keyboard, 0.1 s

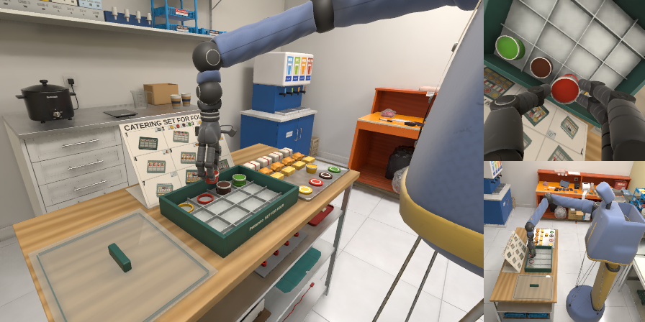R -95 348 769, 1 100 0, -20 0 -98, 45, tips 0 -35 177, 15 33 178, -15 33 178. Base. Camera 471, 1 37 93, 100 -3 0

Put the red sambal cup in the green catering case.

> a5 f5 s2 x15
